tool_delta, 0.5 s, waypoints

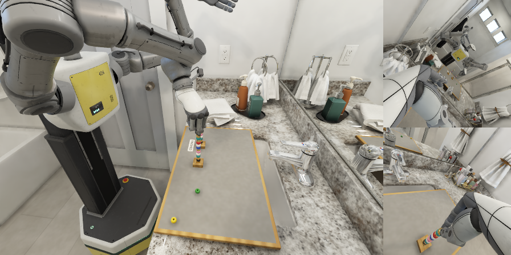R 14 347 497, 1 100 2, 46 1 -89, 0, tips 17 43 133, 18 53 134, 7 48 69, -11 45 61. L 112 -39 838, 26 19 -95, -88 -35 -32, 104, tips 9 10 133, 25 -112 135, 7 -113 135, -11 -113 131. Base. Camera 512, -1 55 83, 100 2 0

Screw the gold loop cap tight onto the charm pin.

R499498500498499629500t505534482i507468480m500500499r500501499 L500500500500500500500 B500500500
